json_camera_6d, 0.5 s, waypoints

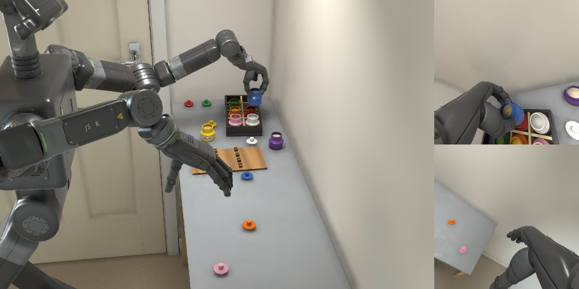R -41 86 1163, 1 85 53, 100 -4 6, 96, tips 15 -12 123, 21 106 124, 4 106 125, -13 107 122, -28 104 102. L 132 -185 1969, 0 85 53, -86 27 -43, 30, tips 15 -25 124, 24 -69 125, 7 -71 125, -10 -43 56, -22 -42 51. Base. Camera 1030, -1 -85 -53
{"right": {"position": [-0.041, 0.086, 1.163], "rotation": [-0.073, -0.532, 0.844, 0.997, -0.044, 0.059], "gripper": 0.096, "thumb": [0.015, -0.012, 0.123], "index": [0.021, 0.106, 0.124], "middle": [0.004, 0.106, 0.125], "ring": [-0.013, 0.107, 0.122], "little": [-0.028, 0.104, 0.102]}, "left": {"position": [0.132, -0.185, 1.969], "rotation": [0.508, 0.451, -0.734, -0.861, 0.270, -0.431], "gripper": 0.030, "thumb": [0.015, -0.025, 0.124], "index": [0.024, -0.069, 0.125], "middle": [0.007, -0.071, 0.125], "ring": [-0.010, -0.043, 0.056], "little": [-0.022, -0.042, 0.051]}, "base": [0.000, 0.000, 0.000]}

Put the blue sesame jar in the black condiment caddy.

{"right": {"position": [-0.041, 0.085, 1.164], "rotation": [-0.073, -0.531, 0.844, 0.997, -0.044, 0.059], "gripper": 0.096, "thumb": [0.015, -0.012, 0.123], "index": [0.021, 0.106, 0.124], "middle": [0.004, 0.106, 0.125], "ring": [-0.013, 0.107, 0.122], "little": [-0.028, 0.104, 0.102]}, "left": {"position": [0.123, -0.207, 2.039], "rotation": [0.509, 0.451, -0.733, -0.860, 0.274, -0.430], "gripper": 0.016, "thumb": [0.016, -0.042, 0.119], "index": [0.023, -0.061, 0.123], "middle": [0.006, -0.063, 0.122], "ring": [-0.010, -0.043, 0.056], "little": [-0.022, -0.042, 0.051]}, "base": [0.000, 0.000, 0.000]}
